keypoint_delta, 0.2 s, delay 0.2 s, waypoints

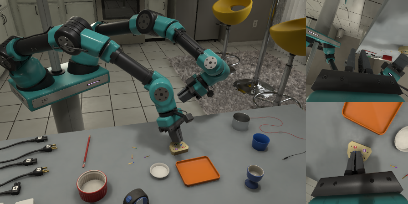R 95 605 717, 33 91 -26, -63 1 -78, 1. L 132 555 934, -74 67 -3, 16 13 -98, 13. Camera 1451, 0 53 85, 100 -1 0

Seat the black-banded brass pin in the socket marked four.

R499506500499500497505500503 L500500500500499501500499501
